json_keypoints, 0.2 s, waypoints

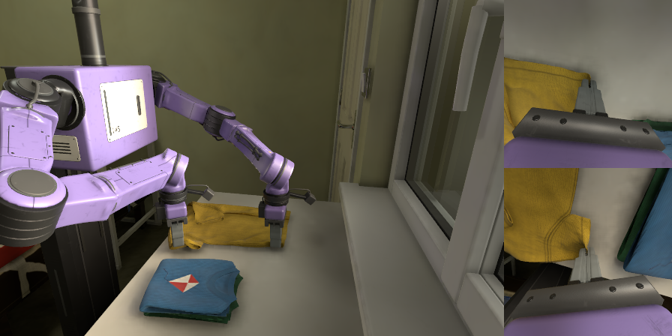R 312 -123 802, -1 3 -100, 51 -86 -3, 3. L 565 -47 783, 2 2 -100, 0 -100 -2, 2. Base. Camera 642 -786 1258, -18 93 -33, 98 20 1
{"right": {"points": [312.9, -127.0, 921.4, 306.3, -113.3, 801.9, 317.9, -132.8, 801.2]}, "left": {"points": [563.0, -48.5, 903.3, 565.3, -57.7, 783.2, 565.2, -35.4, 783.5]}, "base": [0.0, 0.0, 0.000]}

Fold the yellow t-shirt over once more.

{"right": {"points": [311.4, -104.8, 962.4, 307.6, -93.9, 842.5, 315.5, -112.3, 842.3]}, "left": {"points": [563.7, -35.1, 917.1, 565.8, -49.2, 797.5, 565.7, -28.8, 796.9]}}
